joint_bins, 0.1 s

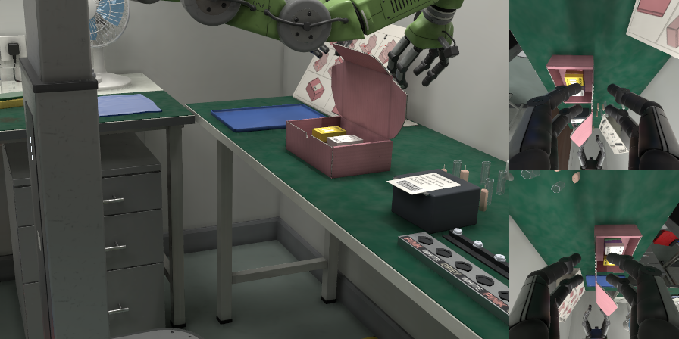R joints 11 16 45 54 97 -155 -113, 582 -175 981, 2 47 -88, -100 -2 -3, 37, tips 19 -26 147, 18 26 146, -18 27 147, -18 -26 146. L joints 11 7 63 40 86 -143 -123, 575 170 982, 4 -47 -88, 100 2 3, 37, tips 19 27 147, 18 -26 147, -18 -26 146, -18 26 147. Torso joints 737. Base. Camera -285 -1436 1281, 36 88 -32, 93 -37 2

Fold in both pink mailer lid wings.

127 128 124 130 125 131 126 70 128 130 128 128 126 128 128 126 128 128 130 128 127 128 125 130 126 131 126 72 128 126 128 128 130 128 128 130 128 128 125 128 128 128 128 128
